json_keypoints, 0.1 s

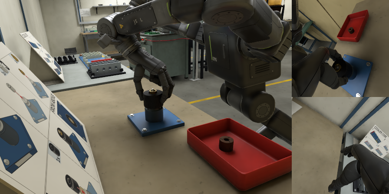R 470 -132 213, 0 0 -100, 100 0 0, 96, tips 15 -12 123, 21 106 124, 4 106 125, -13 107 122, -28 104 102. L 439 251 82, 0 0 -100, 89 -46 0, 47, tips 14 -16 124, 24 -78 125, 6 -79 125, -10 -43 56, -22 -42 51. Camera 545 820 295, -14 -93 -34, -98 17 -7
{"right": {"points": [470.1, -132.1, 333.2, 411.8, -132.2, 213.3, 527.8, -132.2, 213.1], "thumb": [15.0, -12.0, 123.1], "index": [21.1, 105.6, 124.2], "middle": [4.0, 106.3, 125.3], "ring": [-12.5, 106.7, 121.6], "little": [-28.2, 104.3, 102.2]}, "left": {"points": [439.0, 250.7, 201.5, 468.6, 235.2, 81.5, 408.9, 265.9, 81.6], "thumb": [14.3, -16.2, 124.1], "index": [24.4, -78.0, 125.2], "middle": [6.0, -78.9, 125.3], "ring": [-10.3, -42.8, 56.0], "little": [-22.0, -41.7, 51.0]}}

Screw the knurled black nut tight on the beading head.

{"right": {"points": [470.0, -132.5, 333.1, 411.8, -132.5, 213.1, 527.8, -132.6, 213.0]}, "left": {"points": [439.0, 249.9, 202.4, 462.5, 238.0, 82.4, 414.9, 261.5, 82.5], "thumb": [14.8, -27.2, 122.1], "index": [23.9, -72.0, 124.7], "middle": [6.0, -72.4, 124.3], "ring": [-10.5, -43.1, 55.9], "little": [-21.5, -41.7, 50.9]}}
